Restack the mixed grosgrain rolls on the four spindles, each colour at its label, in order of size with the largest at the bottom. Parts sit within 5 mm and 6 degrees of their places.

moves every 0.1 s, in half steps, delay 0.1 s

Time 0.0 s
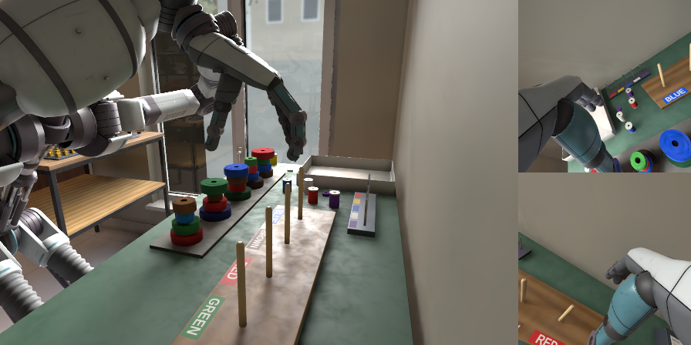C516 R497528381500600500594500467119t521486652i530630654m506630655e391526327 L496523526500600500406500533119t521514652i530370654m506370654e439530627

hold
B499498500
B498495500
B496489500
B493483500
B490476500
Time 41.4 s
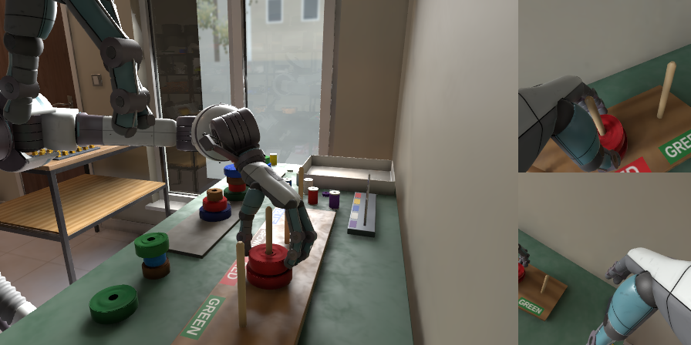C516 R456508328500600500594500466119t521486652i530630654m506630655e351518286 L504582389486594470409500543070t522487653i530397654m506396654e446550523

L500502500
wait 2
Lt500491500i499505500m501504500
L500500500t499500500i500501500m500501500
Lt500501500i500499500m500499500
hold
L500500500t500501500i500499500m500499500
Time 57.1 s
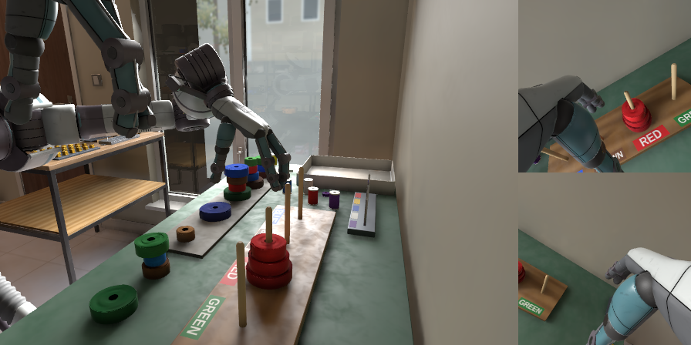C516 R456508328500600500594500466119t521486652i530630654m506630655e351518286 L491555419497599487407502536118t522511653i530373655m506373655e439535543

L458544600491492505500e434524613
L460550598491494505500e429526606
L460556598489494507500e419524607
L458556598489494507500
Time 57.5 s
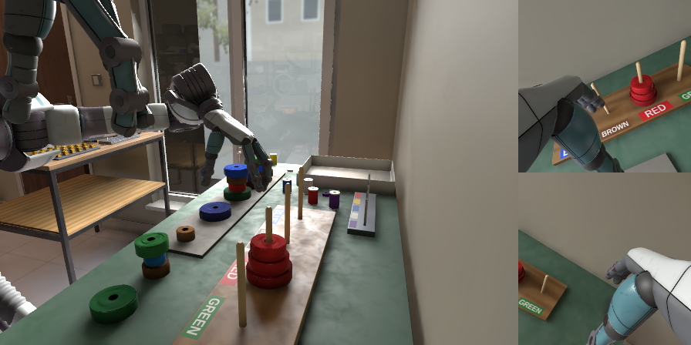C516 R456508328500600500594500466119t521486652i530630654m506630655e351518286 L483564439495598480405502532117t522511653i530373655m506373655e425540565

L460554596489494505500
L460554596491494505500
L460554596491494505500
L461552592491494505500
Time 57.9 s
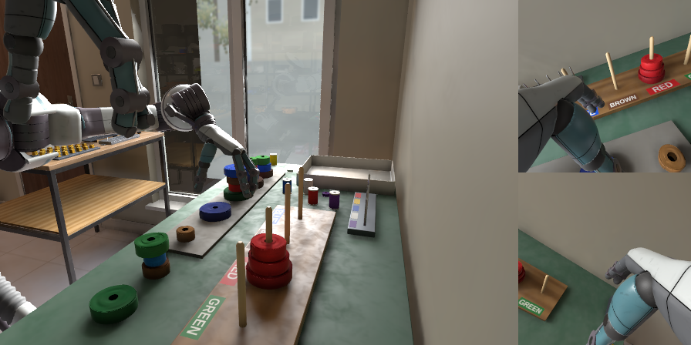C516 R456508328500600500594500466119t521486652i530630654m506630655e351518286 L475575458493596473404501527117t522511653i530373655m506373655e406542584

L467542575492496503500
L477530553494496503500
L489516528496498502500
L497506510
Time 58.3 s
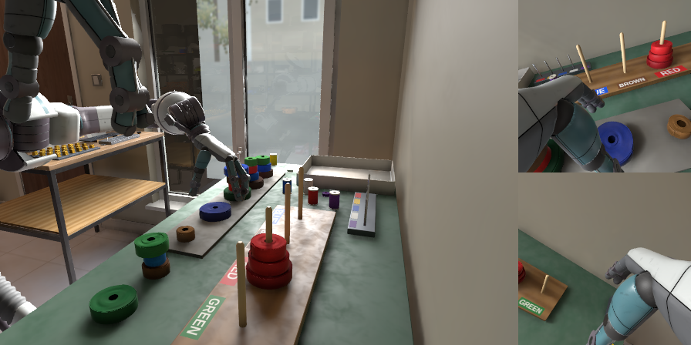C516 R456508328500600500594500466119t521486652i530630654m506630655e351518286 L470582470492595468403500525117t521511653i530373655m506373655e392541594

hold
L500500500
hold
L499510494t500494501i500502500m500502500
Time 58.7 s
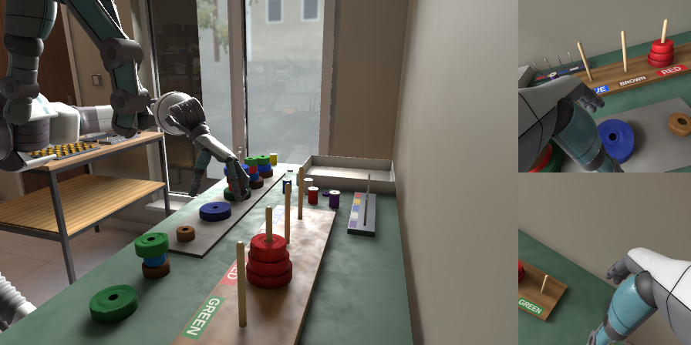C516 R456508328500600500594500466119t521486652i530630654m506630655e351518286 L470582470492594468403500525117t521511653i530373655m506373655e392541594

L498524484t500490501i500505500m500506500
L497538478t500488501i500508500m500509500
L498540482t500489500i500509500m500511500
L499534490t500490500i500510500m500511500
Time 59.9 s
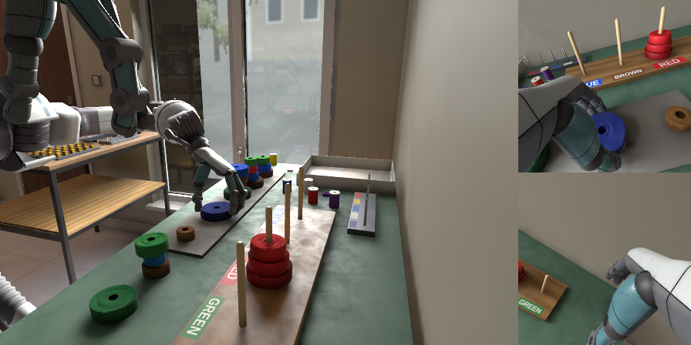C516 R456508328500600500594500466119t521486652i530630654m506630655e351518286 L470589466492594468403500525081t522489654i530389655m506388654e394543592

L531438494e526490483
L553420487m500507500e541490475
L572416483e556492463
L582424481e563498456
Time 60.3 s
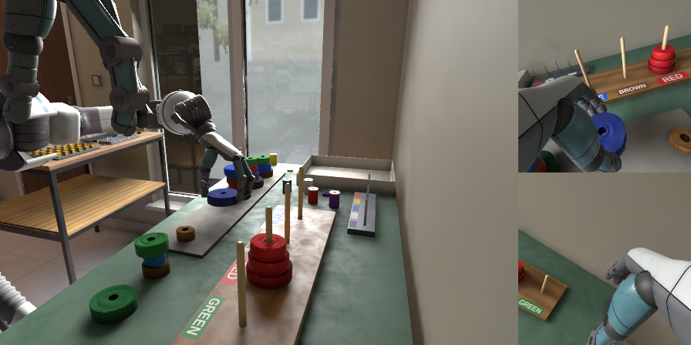C516 R456508328500600500594500466119t521486652i530630654m506630655e351518286 L479576464492594468403500525080t522491654i530391655m506390655e402542587

L588424481500502500500e564494451
L588424481e564492448
L588420481e565490443
L586424481502500498500e563486442
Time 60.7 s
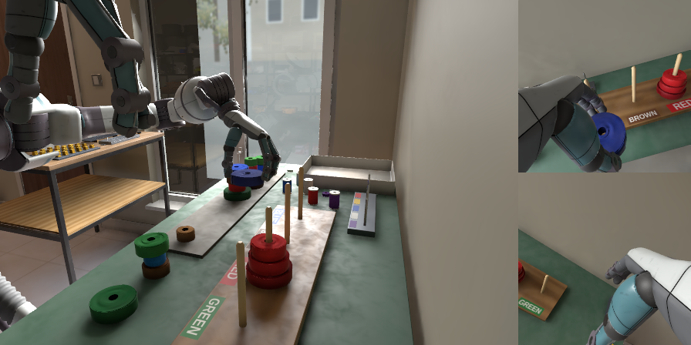C516 R456508328500600500594500466119t521486652i530630654m506630655e351517286 L496560460490594468403499526080t522491654i530391655m506390655e414540577

L588426481e561482438
L596438478e560482434
L604468477500500498500e558488432
L598496477
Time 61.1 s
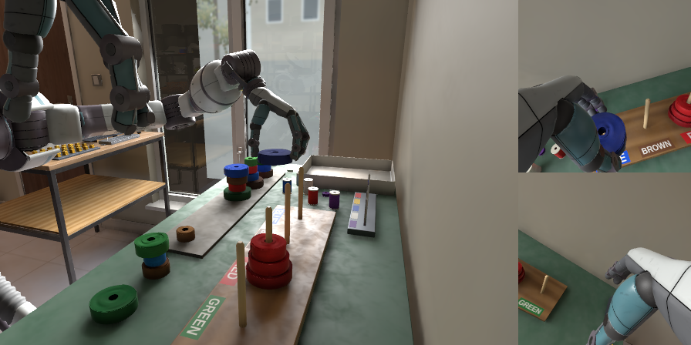C516 R456508328500600500594500466119t521486652i530630654m506630655e351518286 L515549455490594469404499527080t522491653i530391655m506390655e427537563

L580504482
L549508490
hold
hold
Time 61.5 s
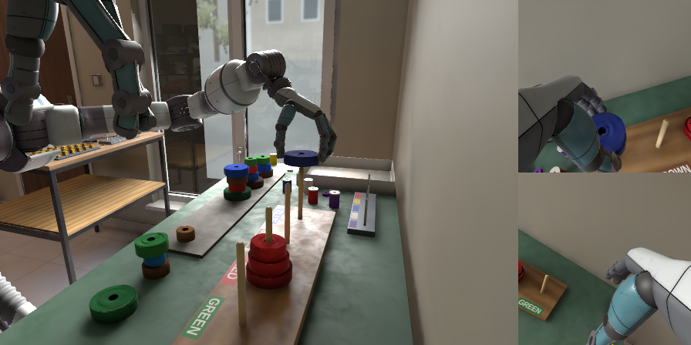C516 R456508328500600500594500466119t521486652i530630654m506630655e351518286 L526549452491594469404499527080t522491653i530391655m506390655e432537556

L498500502
hold
hold
hold
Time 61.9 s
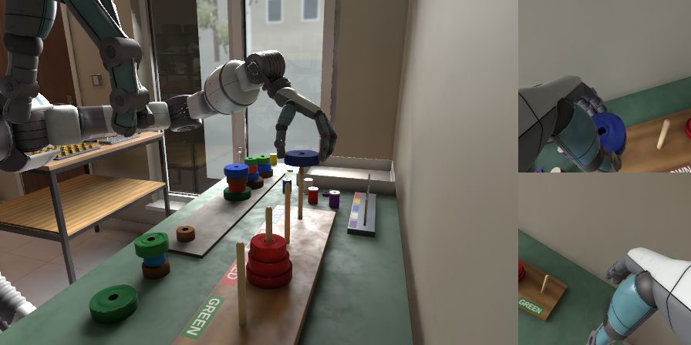C516 R456508328500600500594500466119t521486652i530630654m506630655e351518286 L527550452491595469404500526080t522491653i530391655m506390655e432537556

L500508500
L500514500
L500524500
L500530500
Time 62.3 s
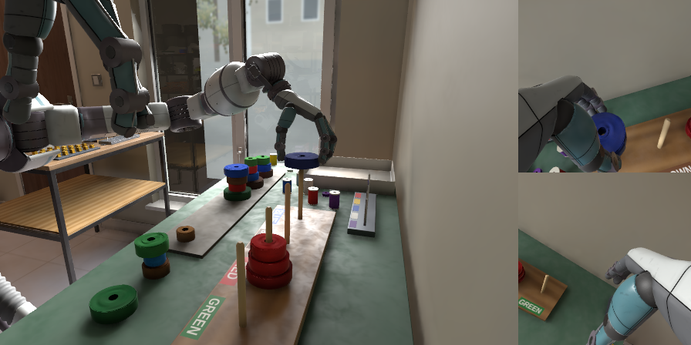C516 R456508328500600500594500466119t521486652i530630654m506630655e351518286 L527552452492595469404500526080t522491653i530391655m506390655e432538556

L500544500
L500556500
L500578500e490522513
L500596500e486530516
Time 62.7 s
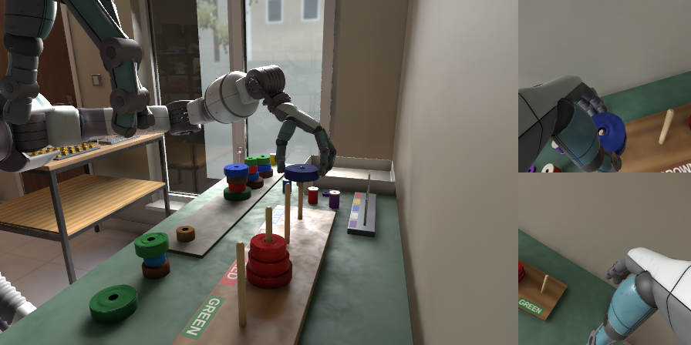C516 R456508328500600500594500466119t521486652i530630654m506630655e351518286 L527565452491595469404500526080t522491653i530391655m506390655e430543558

L500608500t501482499i499509500e488534514
L500606500e487538512
L500584502e489530509
L498558500e495516505
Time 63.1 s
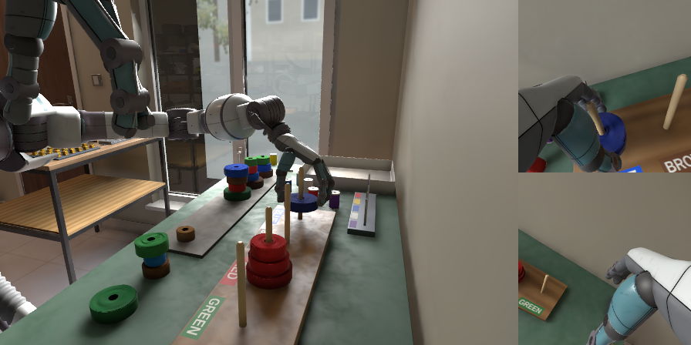C516 R456508328500600500594500466119t521486652i530630654m506630655e351518286 L527583453491595469404500526080t522491653i529391655m506389655e428549560

L498534500
L500520500
L502508500
hold
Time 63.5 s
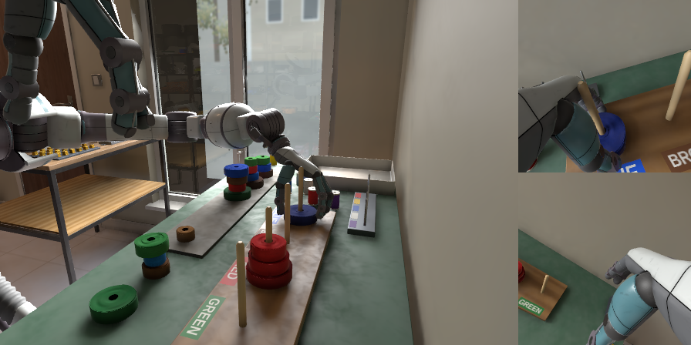C516 R456508328500600500594500466119t521486652i530630654m506630655e351518286 L527588453492595469404500526080t522491653i529391655m506390655e428550561

hold
Lt500491500i500505500m500503500
L500502498t500501500i500501500m500501500
Li500499500m500499500
L500500500
Lt500499500i500499500m500499500
L500496502t500501500i500499500m500498500
L496476502t500505500i500495500m500494500
L493450507t499511500i500489500m500491500
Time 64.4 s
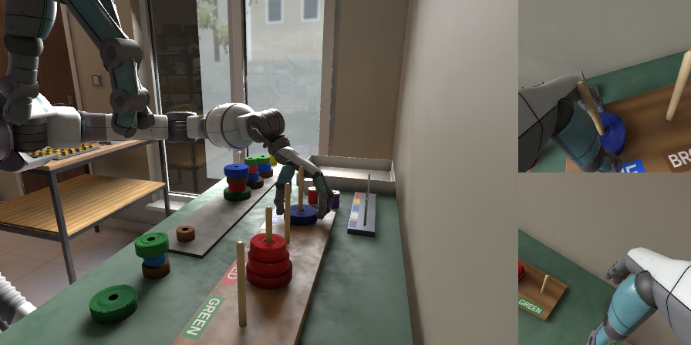C516 R456508328500600500594500466119t521486652i530630654m506630655e351518286 L526588453491595469404500526085t522493653i530388655m506387655e428550561

L488414514t499512500i500489500m500490500
L482394520i500494500m500495500
L479380525500498500500i500500499e494456513
L477384529i500501500e488454518
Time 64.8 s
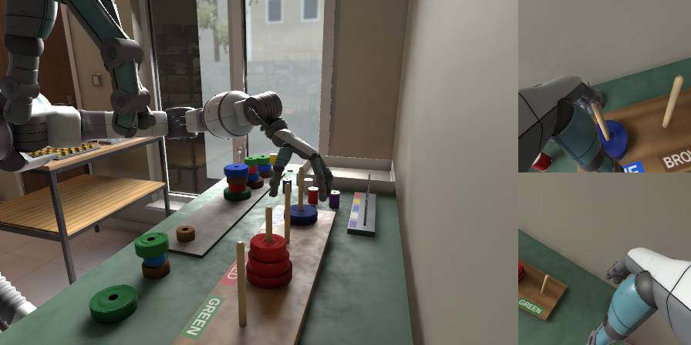C516 R456508328500600500594500466119t521486652i530630654m506630655e351518286 L524570456492595469404500526108t521506653i530377655m506377655e427544563

L469406538500496500500
L458436550
L443474572500496502500
L430502585500494502500
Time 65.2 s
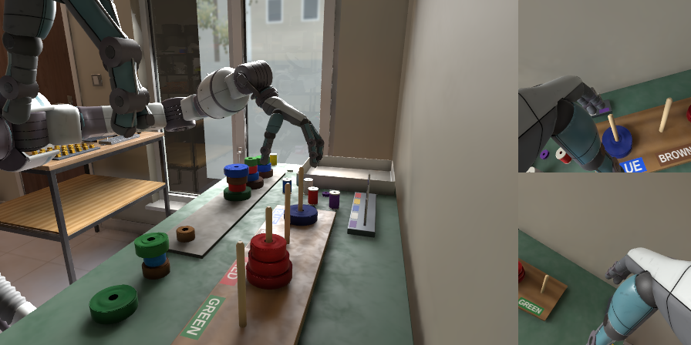C516 R456508327500600500594500466119t521486652i530630654m506630655e351518286 L517553464493595468403501524108t521506653i530378655m506377655e420539571

L421522595500492502500
L421524595500494502500
L421524593500494502500
L421526593500494502500
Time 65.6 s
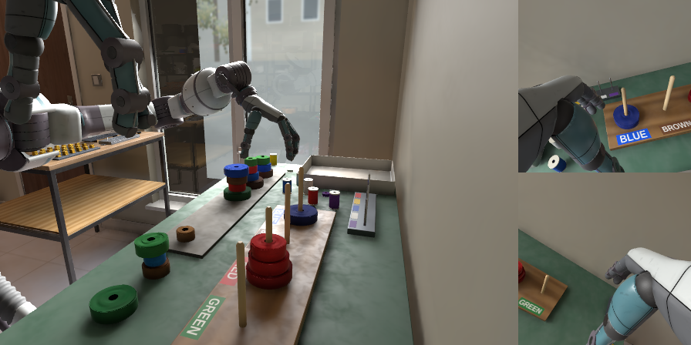C516 R456508328500600500594500466119t521486652i530630654m506630655e351518286 L502557483494595468402501519108t521506653i530378655m506377655e401539588

L421526595500494502500
L425526592498494502500
L437520575498494502500
L454516554
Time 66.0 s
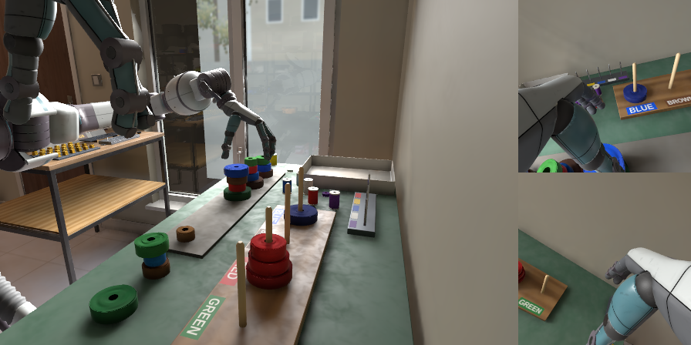C516 R456508328500600500594500466119t521486652i530630654m506630655e351518286 L487562501496594468401501514108t521506653i530378655m506377655e378535601

L475508529500498502500
hold
hold
hold
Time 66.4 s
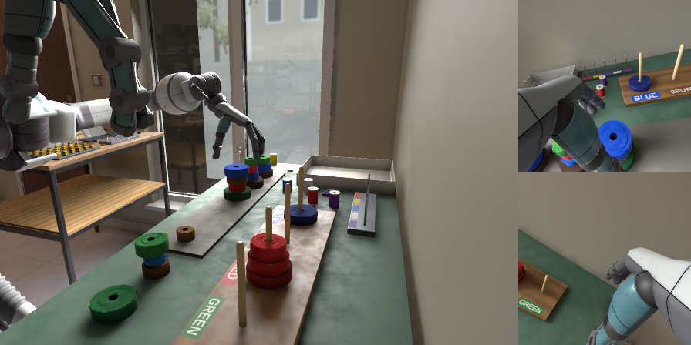C516 R456508328500600500594500466119t521486652i530630654m506630655e351518286 L482563506496594467401500513108t521506653i530378655m506377655e373534603

hold
L498516488t500497500i500503500m500503500
L499532478t500494500i500506500m500506500
L499544476t500491500i500509500m500509500
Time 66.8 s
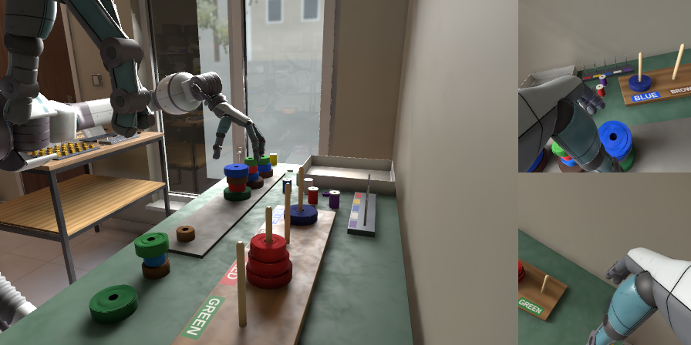C516 R456508328500600500594500466119t521486652i530630654m506630655e351518286 L482565505496594467401500513105t521505654i530380655m506379655e374534602

L500538486t500490500i500510500m500511500
L499528492t500489500i500510500m500511500
L500514498t500490500i500511500m500511500
Lt500490500i500510500m500510500
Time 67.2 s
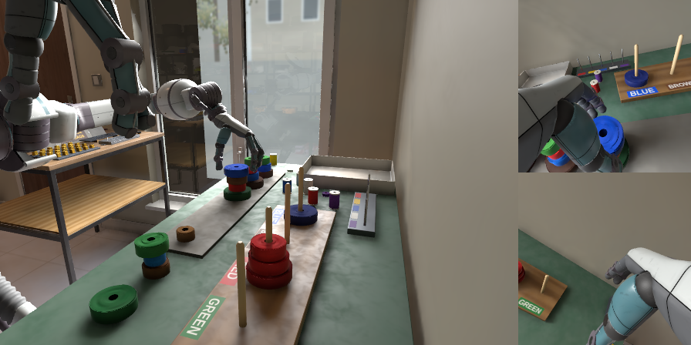C516 R456508328500600500594500466119t521486652i530630654m506630655e351518286 L482571502496594468401500513080t521492654i530392655m506392655e375535602

L500502500t500498500i500504500m500505500
Li500500499m500500499
L500500500t500492500i500504500m500502500
L500490498t500484499i500508499m500504499
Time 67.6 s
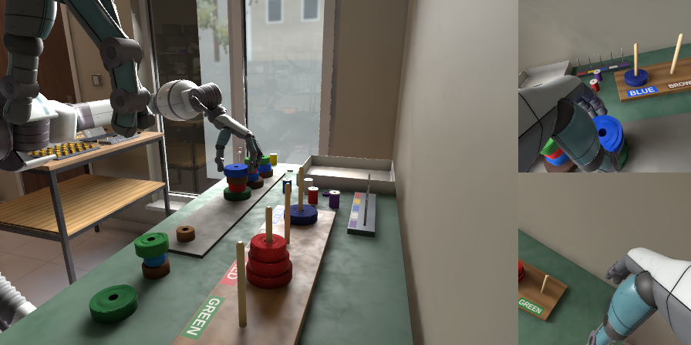C516 R456508328500600500594500466119t521486652i530630654m506630655e351518286 L482572502496594467401500513073t522490654i530397654m506396654e375535602

L505476495t500483499i500510500m500506499
L518456482500502500500t501482498i500512499m500508498
L534444463500504500500i500512499m500509499
L553444441502506498500
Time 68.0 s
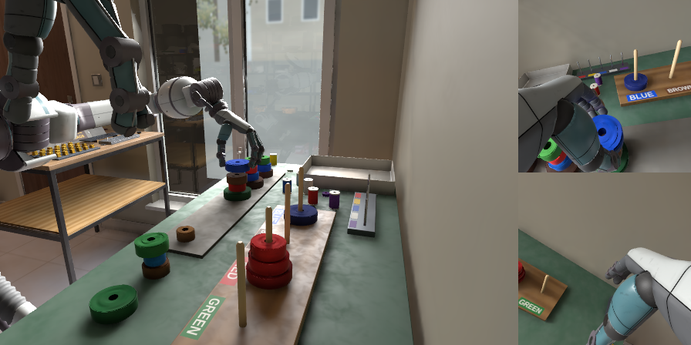C516 R456508328500600500594500466119t521486652i530630654m506630655e351518286 L485564499495594467401500514070t522488653i530398654m506397654e381536600

L567456427502506500500e604514448
L575464420500506500500e607508440
L574464418500506500500e606502432
L572466418500506498500
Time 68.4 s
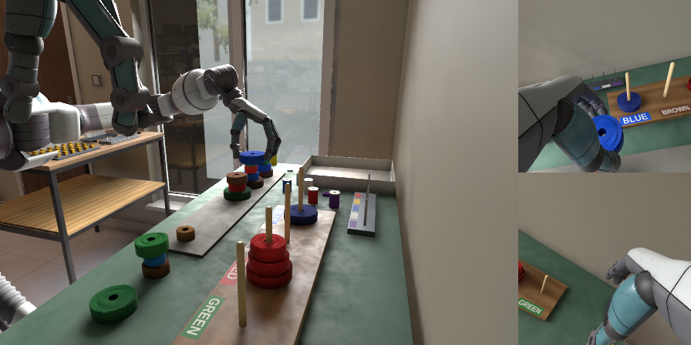C516 R456508328500600500594500466119t521486652i530630654m506630655e351518286 L499556484493594468402499518070t522488653i530399654m506397654e402538588

L574462418500506498500
L574464420500506498500
L574468418500506498500
L576482418500506498500e578492415
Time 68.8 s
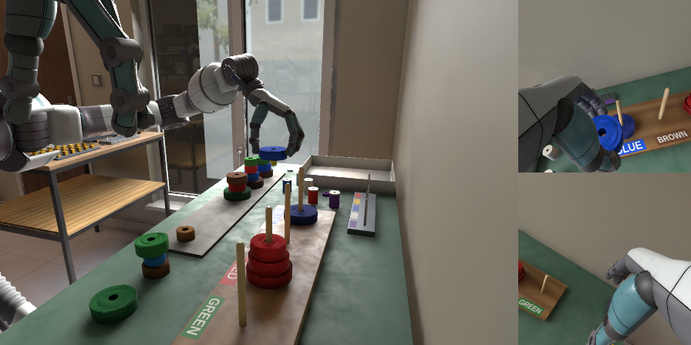C516 R456508328500600500594500466119t521486652i530630654m506630655e351518286 L513549467492594468403499523070t522488653i530399654m506397654e420538571

L574496418500506498500e568492419
L560504434500504498500
L542508452500502498500
L524506479
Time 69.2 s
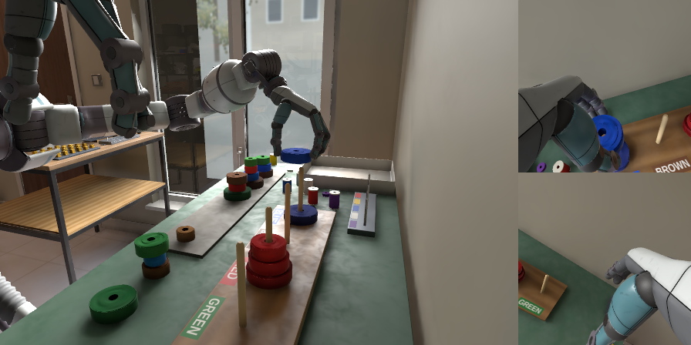C516 R456508327500600500594500466119t521486652i530630654m506630655e351518286 L526549453491594468404499526070t522488653i530399654m506397654e431537557

L507502493500500498500t500481499
hold
L498500502
hold
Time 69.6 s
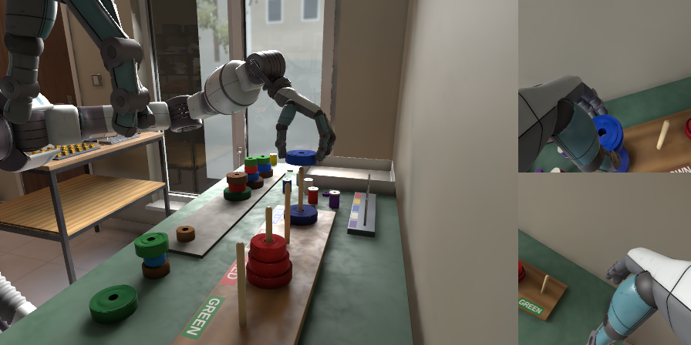C516 R456508328500600500594500466119t521486652i530630654m506630655e351518286 L526549453491594468404500526070t522488653i530399654m506397655e432538556

hold
L500508500
L500516500
L500524500
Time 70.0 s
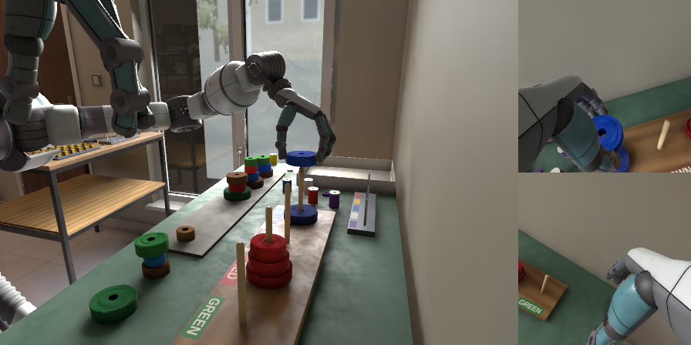C516 R456508328500600500594500466119t521486652i530630654m506630655e351518286 L527551452491595468404500526070t522488653i530399654m506397655e432538556

L500528500
L500536500
L500548500
L500564500
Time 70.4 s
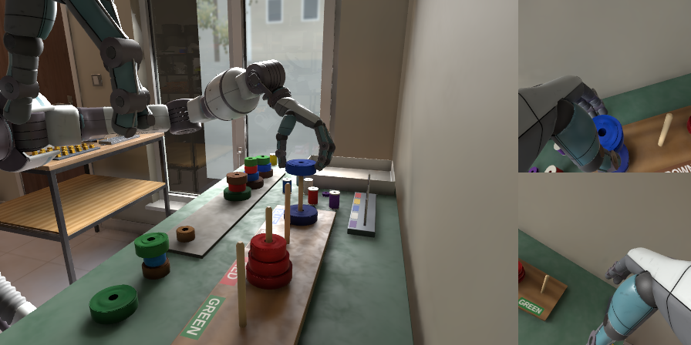C516 R456508328500600500594500466119t521486652i530630654m506630655e351518286 L527558452491594468404500526070t522488653i530399654m506397655e431541557

L500578500e490522513
L500586500
L500582500
L500566502
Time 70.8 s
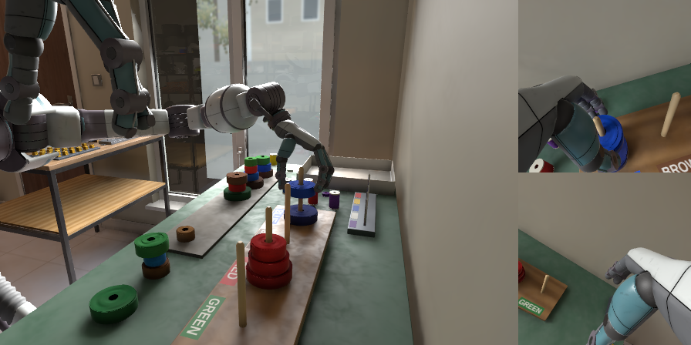C516 R456508328500600500594500466119t521486652i530630654m506630655e351518286 L527574452491595469404500527070t522488653i530399654m506397655e429547559

L500548502
L500528500
L500518498
L500508500
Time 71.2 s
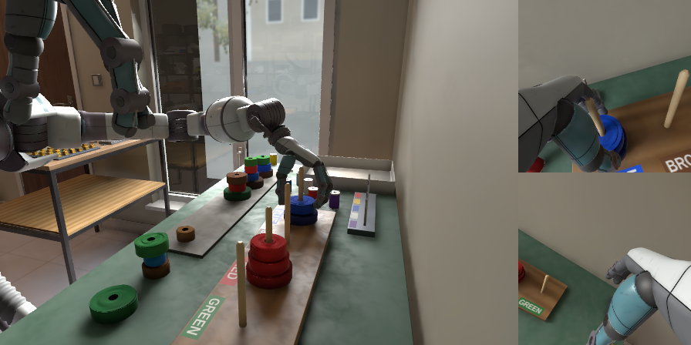C516 R456508328500600500594500466119t521486652i530630654m506630655e351518286 L527581453491595468404500526070t522488653i530399654m506397655e428550560

hold
hold
Lt499491500i500506500m501504500
L500500500t500501500i500501500m500501500
Li500499500m500499500
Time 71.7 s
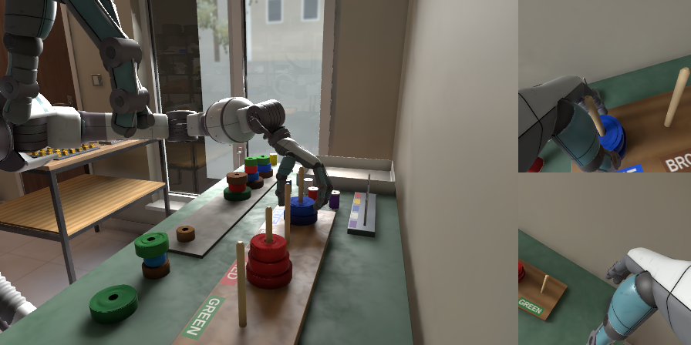C516 R456508328500600500594500466119t521486652i530630654m506630655e351518286 L527582453491595469404500526071t522489653i530398655m506397655e428550560

hold
L500498500t500499500i500499500m500498500
L500494500t500501500i500499500
L498476500t500504500i500494500m500495500
L497454504t500508500i500489500m500492500e500478502
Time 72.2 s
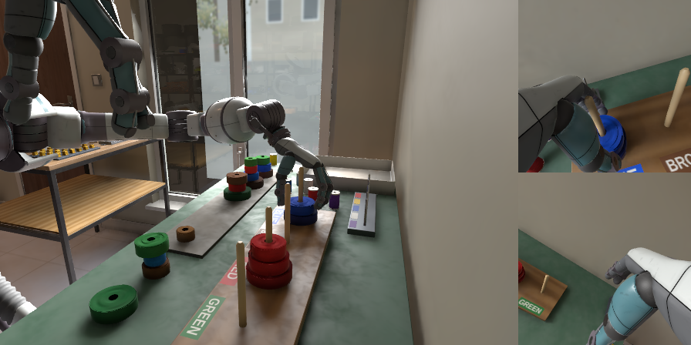C516 R456508328500600500594500466119t521486652i530630654m506630655e351518286 L527581453491595469404500526075t522491653i530396654m506395655e428549560

L489420511502500500500t500510500i500488500m500490500e501464504
L482398518504498499500m500492500e499458506
L477386523506498499500t500503500e495460509
L472396530506498499500e493460511
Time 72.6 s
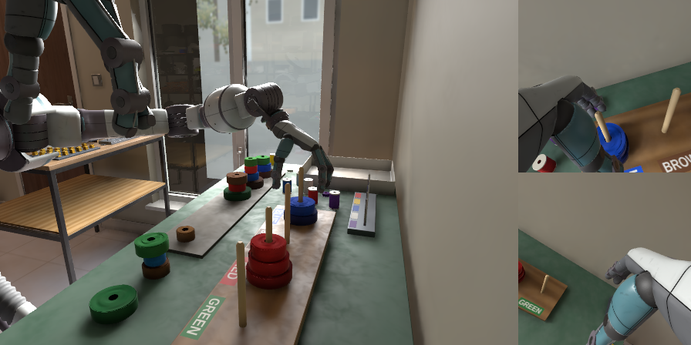C516 R456508328500600500594500466119t521486652i530630654m506630655e351518286 L524565455492595470403500525097t522501653i530384655m506384655e428542561

L459428543510498499500e477470529
L447468559512496498500e463482545
L434502571514494498500e449492559
L427526580514494498500e438498566
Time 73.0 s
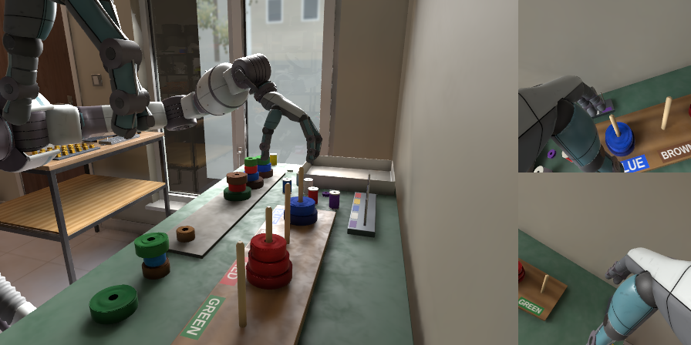C516 R456508327500600500594500466119t521486652i530630654m506630655e351518286 L516553465494597476403500523097t522501653i530384655m506383655e421537570

L424540582516494498500e426502572
L425542580516494498500
L424542580516494498500
L424542580516494500500
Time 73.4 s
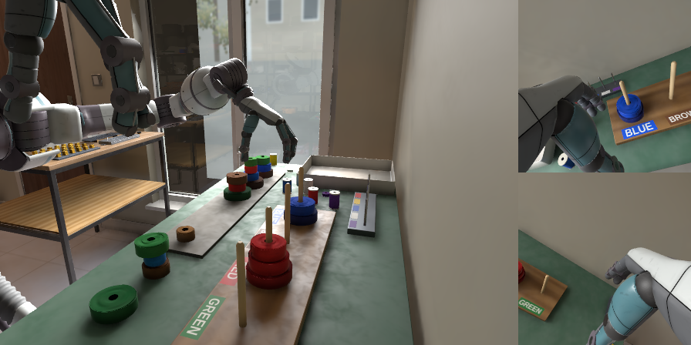C516 R456508328500600500594500466119t521486652i530630654m506630655e351517286 L501560482498599486402501519097t522501653i530384655m506383655e406538584

L426540582516494500500
L429538578516494500500
L440532564514494498500
L455522546510496499500
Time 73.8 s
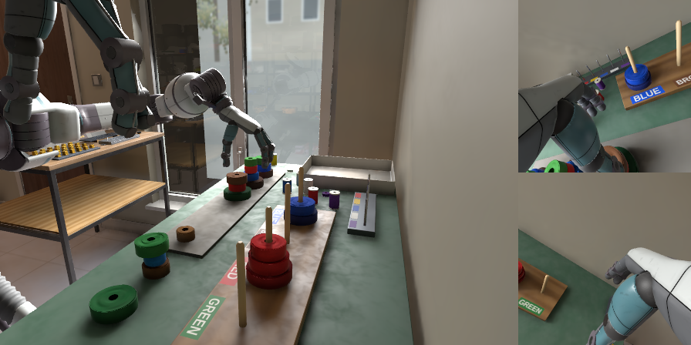C516 R456508328500600500594500466119t521486652i530630654m506630655e351517286 L487568498500600496401500514097t522501653i530384655m506383655e390537595

L477512525
L493506509502500502500
hold
L502500498
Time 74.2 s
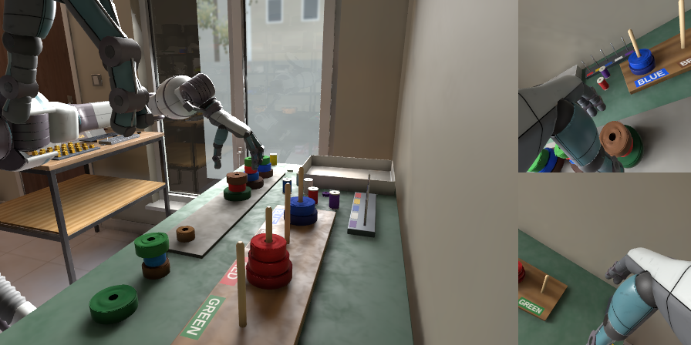C516 R456508328500600500594500466119t521486652i530630654m506630655e351517286 L482570503501600500401501513097t522501653i530384655m506383655e387537597

hold
hold
L499516496t500499500i500502500m500501500
L499534492t500495500i500506500m500505500
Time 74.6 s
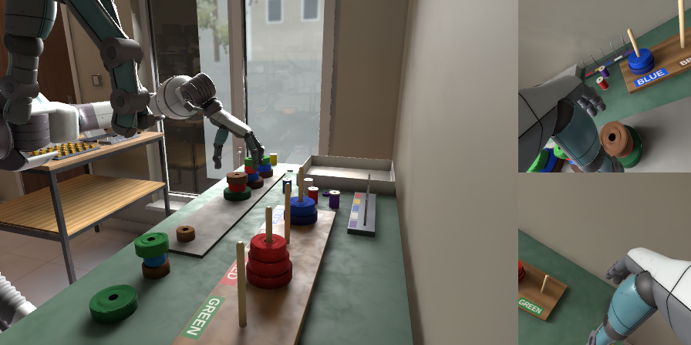C516 R456508328500600500594500466119t521486652i530630654m506630655e351517286 L482570503500600500401500513097t522501653i530384655m506383655e387537597

L499544492t500492500i500509500m500508500
L499538494t500489500i500510500m500511500
L500526498t500489500i500510500m500511500
L500514498t500489500i500511500m500511500
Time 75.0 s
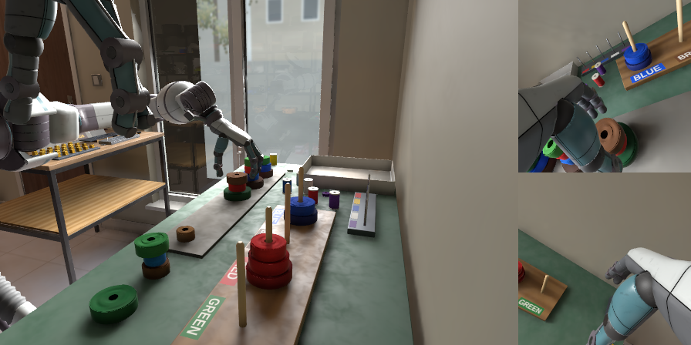C516 R456508328500600500594500466119t521486652i530630654m506630655e351517286 L482578501500600500401500513074t522490653i530396655m506395655e387538597

Lt499490500i500506500m500511500
L500502500t499492500i500505500m500505500
Lt500501500i500501500m500501500
L500498500t500494500i500505500m500503499
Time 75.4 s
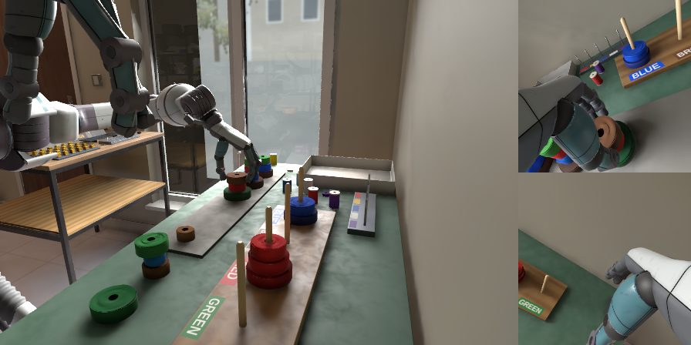C516 R456508328500600500594500466119t521486652i530630654m506630655e351517286 L482579501500600500401500513062t521484654i530403655m506401655e387538597

L500490498t501487498i499509499m500505498
L497478490t501484498i499510499m500506498
L490468471500502500500t501482497i500512498m501509498
L481468446500506500500m501509499
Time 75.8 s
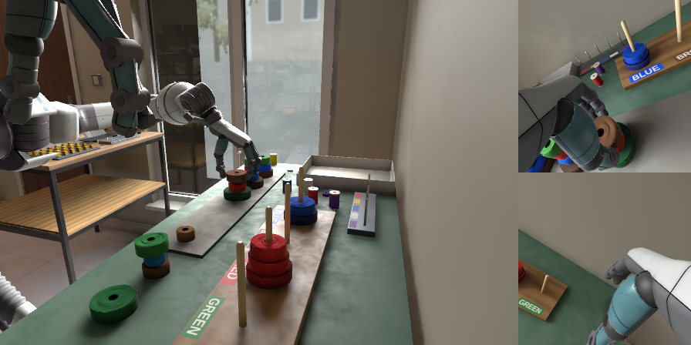C516 R456508328500600500594500466119t521486652i530630654m506630655e351517286 L481575499500600500401500513059t522482653i530405655m505402654e388538596

L472486419500508500500
L465512400500510500500t500482498e558506466
L465540396500510502500
L467552401500510502500
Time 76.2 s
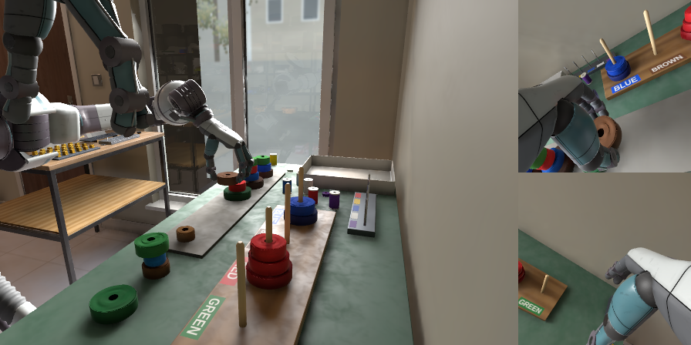C516 R456508328500600500594500466119t521486652i530630654m506630655e351518286 L475576481500600500402500519059t522483653i531405654m506403655e399539589

L469560415500508500500
L475558431500508500500
L482550454
L490538471
